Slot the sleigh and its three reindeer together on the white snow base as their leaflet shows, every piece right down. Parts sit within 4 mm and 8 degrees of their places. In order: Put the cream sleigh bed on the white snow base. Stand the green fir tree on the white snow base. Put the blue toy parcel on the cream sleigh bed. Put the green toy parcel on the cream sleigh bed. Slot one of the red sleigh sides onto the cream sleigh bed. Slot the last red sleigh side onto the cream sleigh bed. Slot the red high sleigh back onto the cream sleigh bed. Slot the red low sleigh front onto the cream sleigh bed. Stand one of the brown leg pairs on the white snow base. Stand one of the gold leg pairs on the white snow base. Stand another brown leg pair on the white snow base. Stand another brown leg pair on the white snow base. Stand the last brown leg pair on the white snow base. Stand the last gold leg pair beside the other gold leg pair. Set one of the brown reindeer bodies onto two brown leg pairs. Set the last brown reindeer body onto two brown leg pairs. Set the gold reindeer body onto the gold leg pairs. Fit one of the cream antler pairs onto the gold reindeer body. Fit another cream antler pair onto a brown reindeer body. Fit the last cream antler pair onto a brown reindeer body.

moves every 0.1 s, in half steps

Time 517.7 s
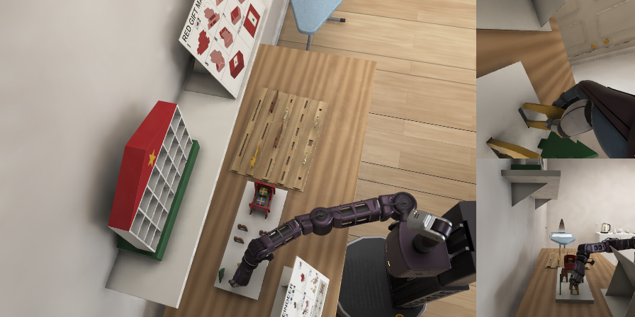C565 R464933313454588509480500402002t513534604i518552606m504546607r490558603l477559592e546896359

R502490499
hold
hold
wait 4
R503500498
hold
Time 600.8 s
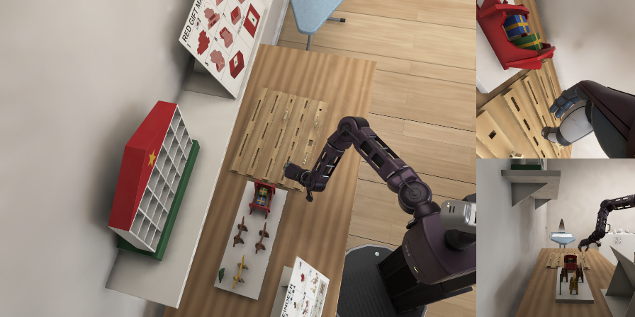C565 R526918423514582556404497528023t513521605i517557605m504557605r490558603l477559592e573829421

R559554598516504492500
R555550595516504492500e511526500
R549544584517502494500e510530498
R541536568513502495500
R530528549509502497500
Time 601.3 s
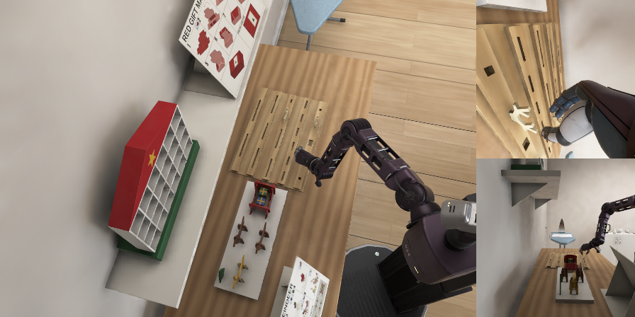C565 R539930446521572566405499530023t513521605i517557605m504557605r490558603l477559592e576835421

R518514526
R505504507
hold
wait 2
R501498497
R501502497
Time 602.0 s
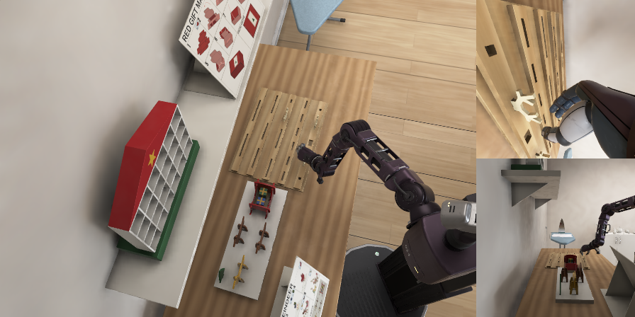C565 R541932450522571567405500531023t513521605i517557605m504557605r490558603l477559592e575836421

R501522497
R501546497
R501554496
R499548496
R499528496
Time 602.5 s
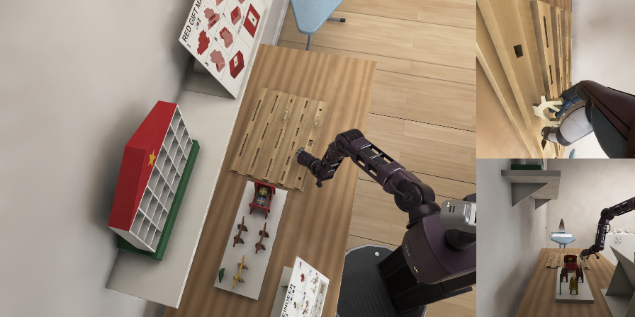C565 R541943450522571567405500531023t513521605i517557605m504557605r490558603l477559592e572845416

R501510497
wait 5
R499498498
hold
hold
hold
Rt501512500i501492500m500491500
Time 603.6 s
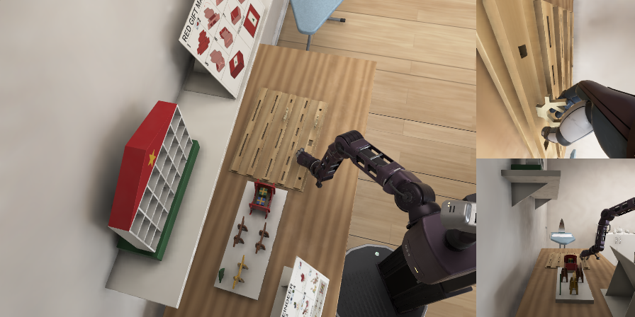C565 R541943450522571567405500531022t513522605i517557605m504557605r490558603l477559592e571846415

hold
Ri500492500m500491500
Ri499493500
Ri499496500m500496499
R499498498t499503499i500496500m500495499
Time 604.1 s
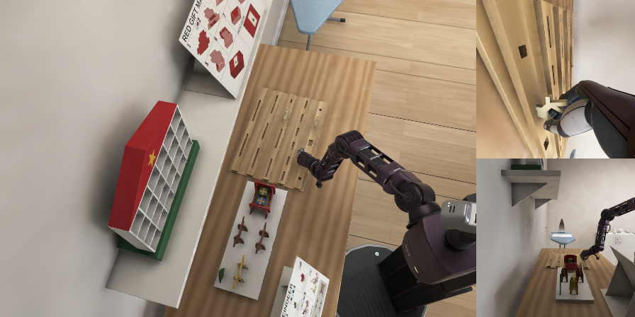C565 R541943450522571567405500531003t513531605i517547606m504547606r490558603l477559592e571846415

Rt499505498i500496499m500494498
Rt499507497i500495499m500494498
Rt499509496i500494498m500495497
Rt499512495m500496497
Rt500515495m500497497
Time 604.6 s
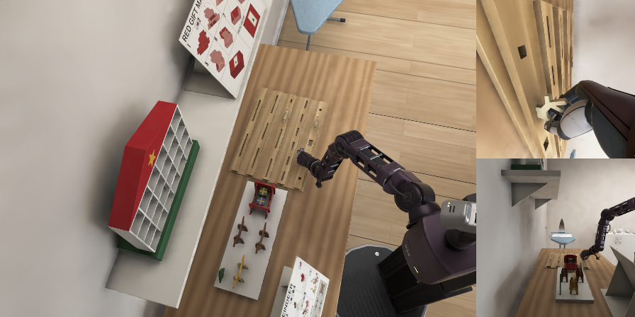C565 R541943450522571567405500531002t513531604i518545606m503545605r490558603l477559592e571846415

hold
hold
R501488497
R501476497
R499464496
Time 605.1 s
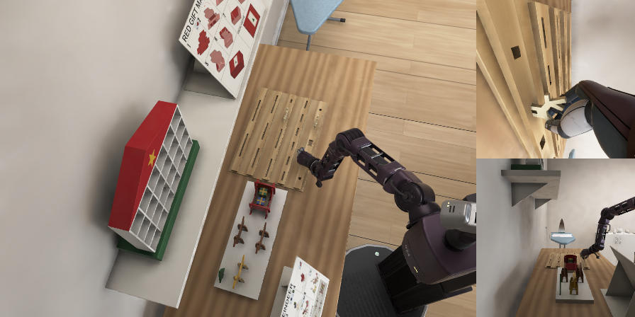C565 R541940450522571567405500531001t512532604i519546606m503546605r490558603l477559592e572844416

R497458492500498500500
R486446473500492500500
R474438450500484500500
R460440423502476499500
R448448404502470499500
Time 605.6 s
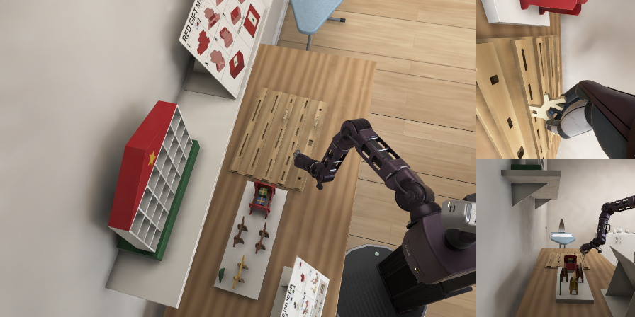C565 R534926438513570570402500518001t512532604i519546606m503546605r490558603l477559592e576835421

R442458391500466500500e483486495
R441466389500464500500
R438468386500462500500
R439470388500464500500
R440472386500462500500
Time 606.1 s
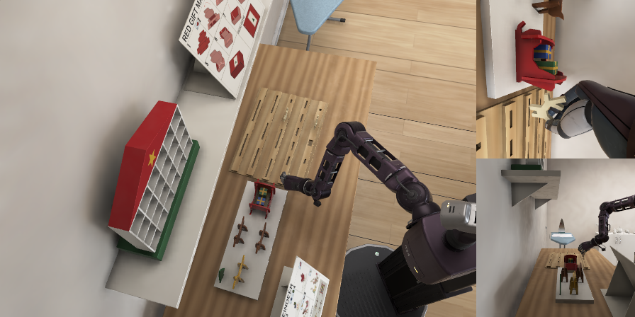C565 R518918410490570570401500487001t512533604i519546606m503546605r490558603l477559592e570833419

R440472388500464500500
R441470389500464500500
R439470390500464500500e459498470
R439470390500462500500e456496465
R441470389500462500500e457498462
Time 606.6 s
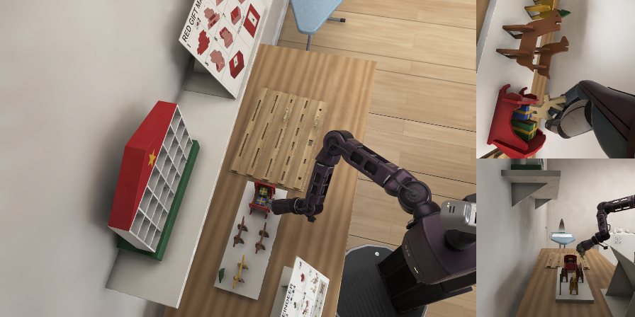C565 R501910382469570564410500456001t512533604i519546606m503546605r490558603l477559592e560834411

R441472389498464501500e458500460
R442470391498464501500e457494456
R441470389498462501500
R439470390500462500500
R439470390500464500500
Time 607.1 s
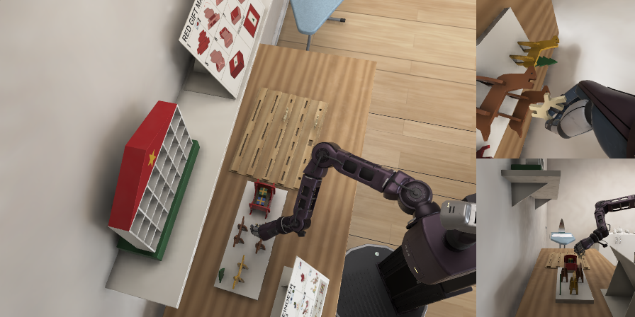C565 R485903354450570550429500429001t512533604i519546606m503546605r490558603l477559592e549833399

R440470392498464501500e457486441
R441470389498464501500e457480435
R442470391501464502500
R439474390501462502500
R440482392498462501500
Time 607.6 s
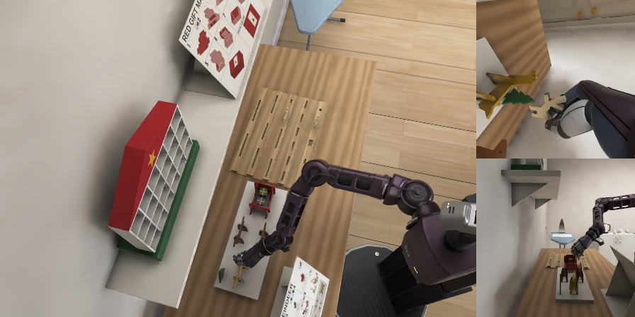C565 R469897325436570532455500411001t512533604i519547606m503546605r490558603l477559592e538829382

R445498401498466501500
R454516413498470501500
R472534444500480500500
R488544472500490500500
R500532494
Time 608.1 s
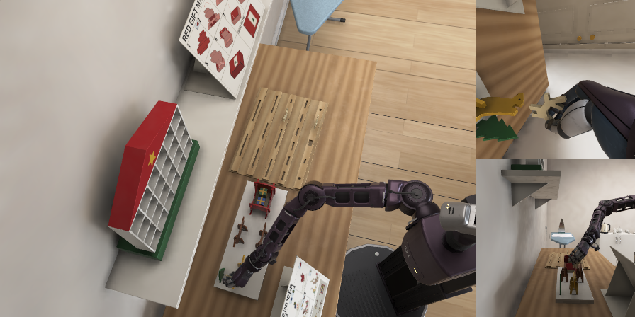C565 R460903309432571519473500404001t512533604i519547606m503546605r490558603l477559592e534834364

hold
hold
hold
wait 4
R504498499
hold
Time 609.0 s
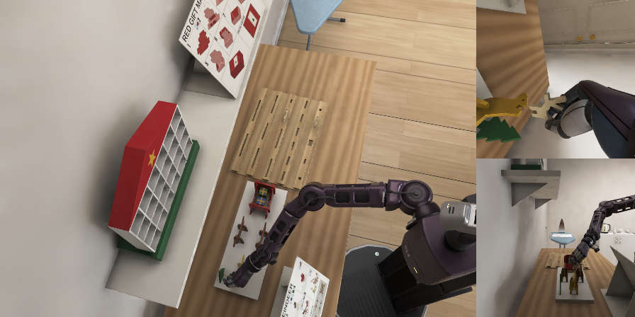C565 R460904309432571519472499404001t512533604i519547606m503546605r490558603l477559592e535836363

hold
hold
R501508502492490495500
R500518506486482490500
R500524506488486491500
R501522502
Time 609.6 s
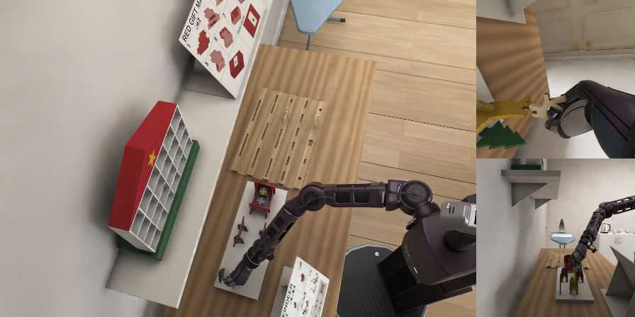C565 R459907310434575509480494402001t512533604i519547606m503546605r490558603l477559592e535838364

R503514497
hold
R504498499
hold
hold
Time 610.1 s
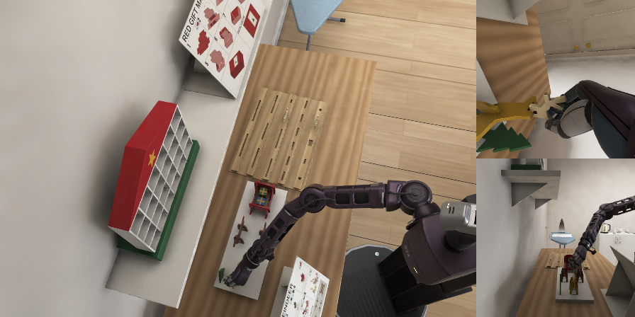C565 R459909310434575509480494402001t512533604i519547606m503546605r490558603l477559592e536840363

R502500499
R502500499
R502502499
hold
R502504499
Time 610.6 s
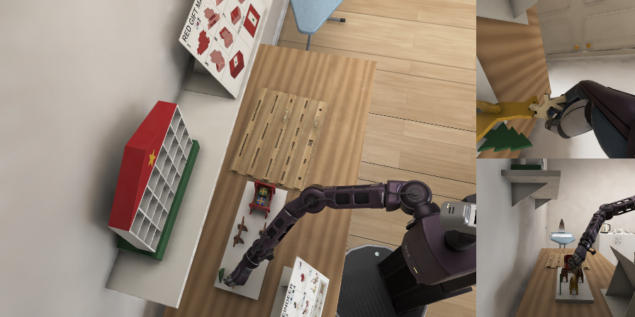C565 R459910310434575508480494402001t512533604i519547606m503546605r490558603l477559592e536840363

R502504499
R504506499
R504506499
R504508499
R502508499
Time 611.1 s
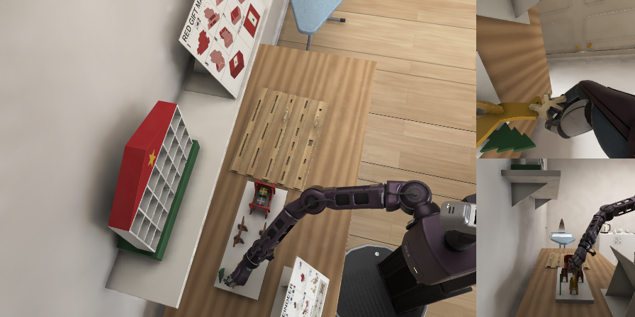C565 R459912310434575509480494402001t512533604i519547606m503546605r490558603l477559592e536842362

R502506499
R502506499
R503506497
hold
hold
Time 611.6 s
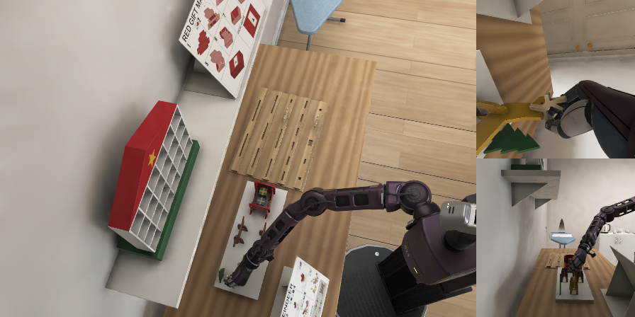C565 R459914310434575509480494402001t512533604i519547606m503547605r490558603l477559592e537844361

hold
Rt498493500i500507501m500507500
Rt497484499i500508501m500508499
Rt498484498i500508500m500508499
Rt498488499i500508500m500509500
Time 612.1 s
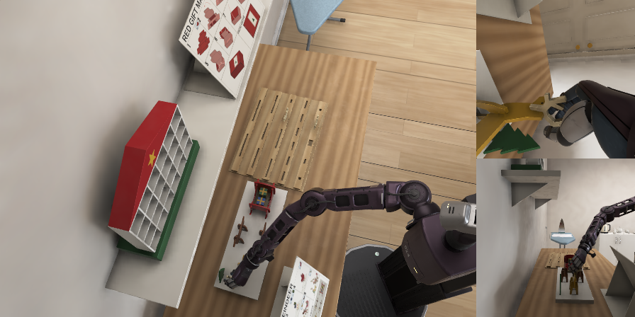C565 R459914310434575509480494402020t510521603i519554607m503554604r490558603l477559592e537844361

Rt499499500i500503499m500504501
Rt500504501i499501499m501501501
Rt500505501
Rt500504501
hold
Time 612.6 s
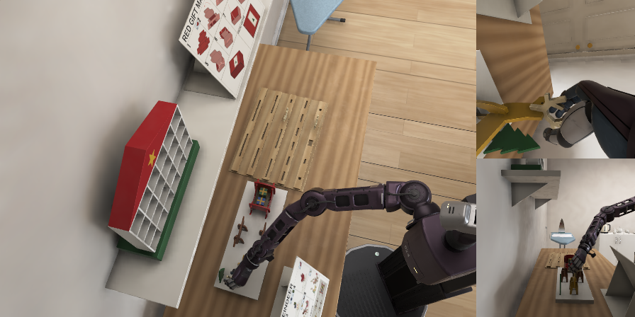C565 R459914310434575509480494402023t510521604i518557605m503557605r490558603l477559592e537844361

hold
hold
R502484499t503499500
R502470499
R504452501
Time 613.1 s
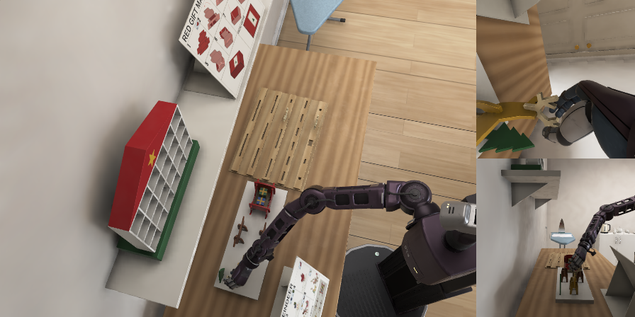C565 R459910310434575508480494402022t512522604i518557605m503557605r490558603l477559592e536842362

R510444505500502500500
R535454528500512500500
R566472553502522499500e519478595
R587486571503530501500e531494604
R594494577503532501500e540502598
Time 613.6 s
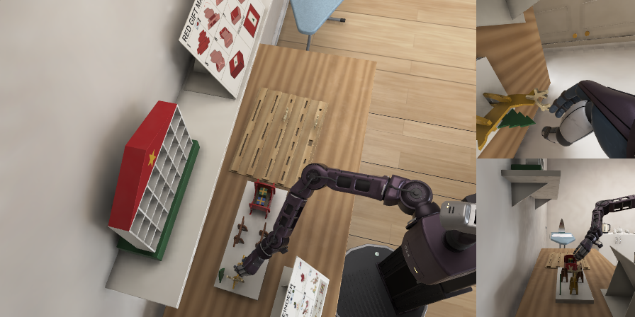C565 R473902322436574520465495407023t512522604i518557605m503557605r490558603l477559592e538834380

R594502579503534501500e541508585
R594504577503534501500
R594506579503534501500
R594506579502534499500
R595506581502534499500e546506556
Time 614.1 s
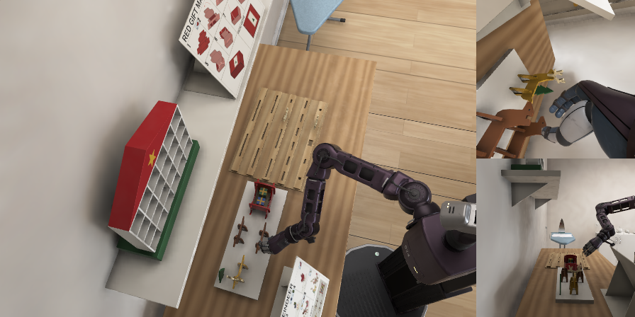C565 R497902343445574538439495421023t512522604i518557605m503557605r490558603l477559592e550836400

R592506578503534501500e543504548
R588506573504532501500e540504541
R579506565504528499500e538504535
R561506550502522499500e531504527
R545506537502516499500e521502518
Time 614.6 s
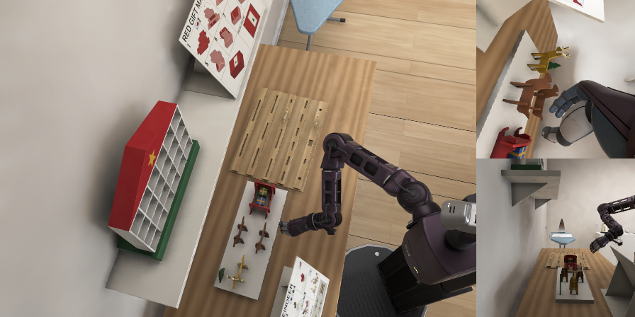C565 R516903360455573551422496437023t512522604i518557605m503557605r490558603l477559592e560837410

R525504521502510499500
hold
hold
hold
hold
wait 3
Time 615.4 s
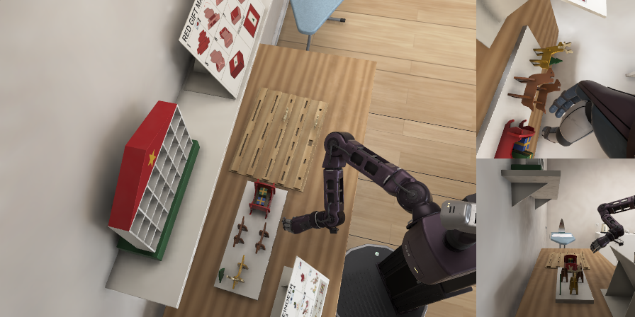C565 R518904362457573553421497439023t512522604i518557605m503557605r490558603l477559592e561837411

B498497497
R501500497 B491488487
B481476473
B471465460
B465458452
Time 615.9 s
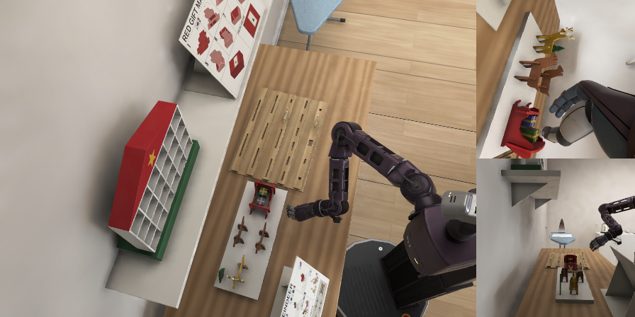C565 R525904379461573556416497445023t512522604i518557605m503557605r490558603l477559592e572837426

B463456449
B465458450
B470464457
B479473470
B488485484
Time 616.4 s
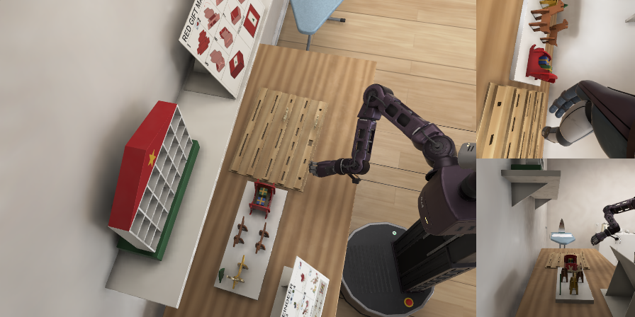C565 R549904421470573561409496459023t512522604i518557605m503557605r490558603l477559592e602837458

B501495495
B516497500
B527494501
B527493500
B516496500
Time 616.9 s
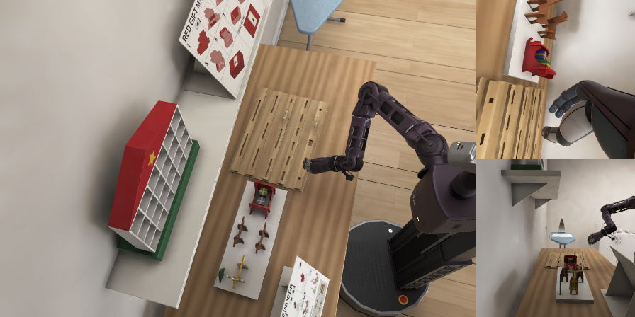C565 R540904424471573562408497460023t512522604i518557605m503557605r490558603l477559592e595837462

hold
hold
hold
R498500497
hold
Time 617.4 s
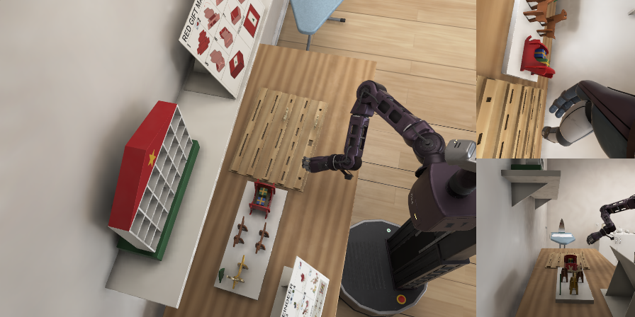C565 R541904424470573562408497460023t512522604i518557605m503557605r490558603l477559592e594837462

hold
hold
hold
hold
hold
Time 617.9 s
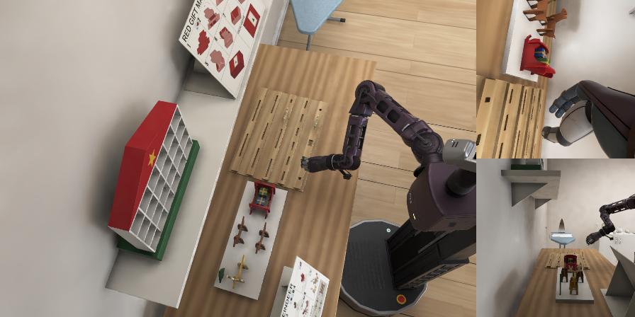C565 R540904425470573562408497460023t512522604i518557605m503557605r490558603l477559592e594837462

R503508519500506500500
R510518544502514499500
R519528572502522499500
R525536592502528499500
R526544608502534499500
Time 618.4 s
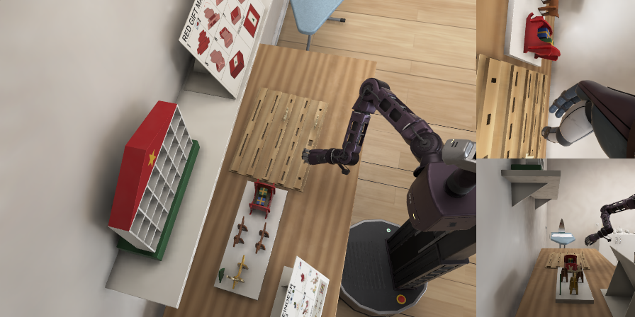C565 R543909438480573566404498473023t512522604i518557605m503557605r490558603l477559592e599837465

R527548617502536499500
R529548620502536499500e520494508
R529548620502536499500
R527546621502538499500
R528548618503536498500
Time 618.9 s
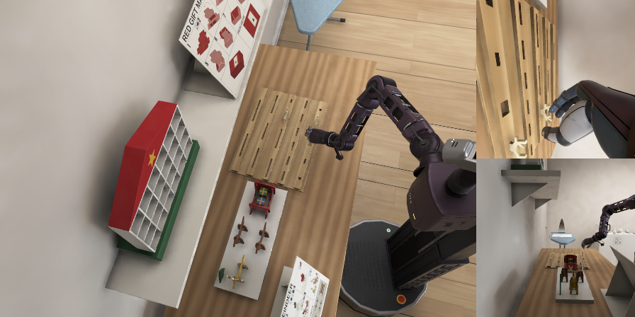C565 R551922470503572569400499505023t512522604i518557605m503557605r490558603l477559592e604837467

R526546612503534498500
R525542606502532499500
R520532585502526499500
R515524562502520499500
R507514532
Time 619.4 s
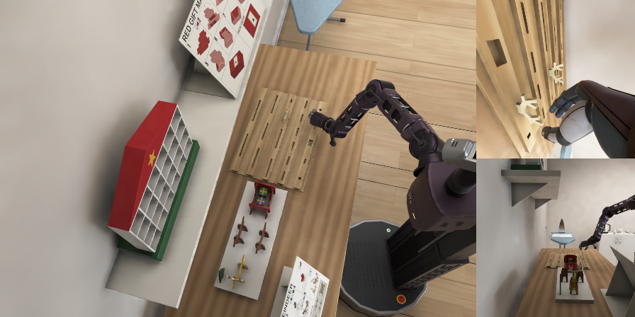C565 R558932494521571568405500530023t512522604i518557605m503557605r490558603l477559592e604841465

R502504511500504500500
R501498497
hold
hold
hold
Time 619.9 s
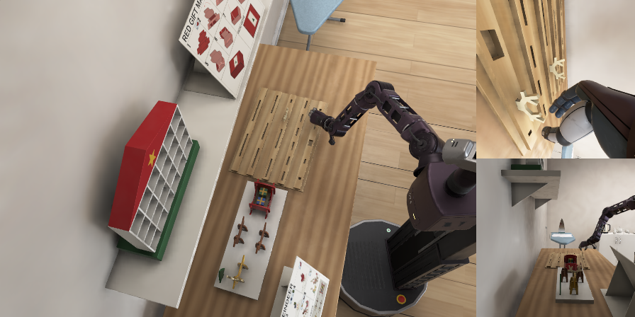C565 R558932496522571567405500532023t512522604i518557605m503557605r490558603l477559592e603842465

R497520502
R493540507e474530479
R494552506
R496548501
R501532497
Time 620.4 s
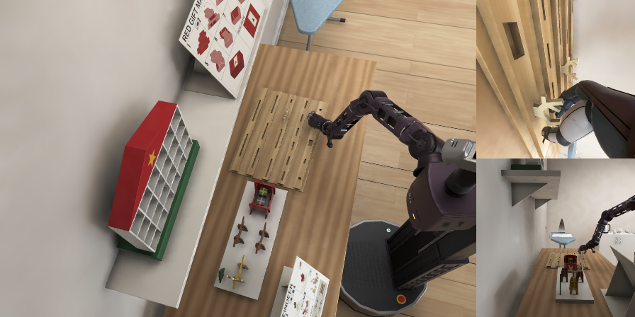C565 R557943497522571567405500532023t512522604i518557605m503557605r490558603l477559592e599849460

hold
hold
hold
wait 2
R500498500
hold
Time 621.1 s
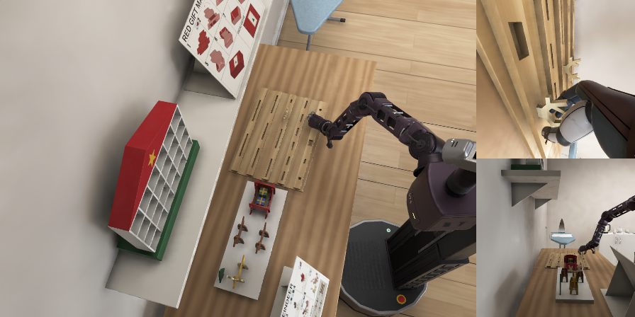C565 R557943497522571567405500532023t512522604i518557605m503557605r490558603l477559592e598850459

hold
hold
Rt501511500i500492500m500492501
hold
Ri500492500m500491500
Ri500495500m500494499
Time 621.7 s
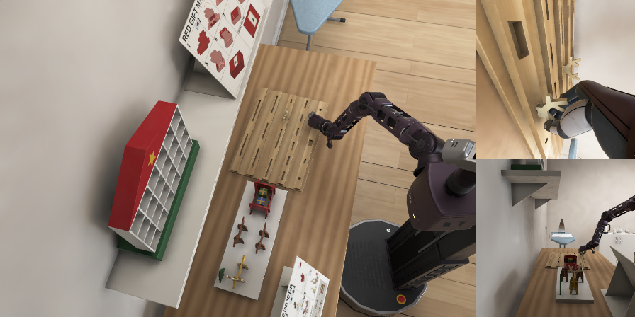C565 R557943497522571567405500532005t513531605i518549606m503549606r490558603l477559592e598850459

hold
Rt500503500i500497499m500496499
Rt499505499i500496499m500495499
Rt499507498i500495498m500494498
Rt499509497i500494498
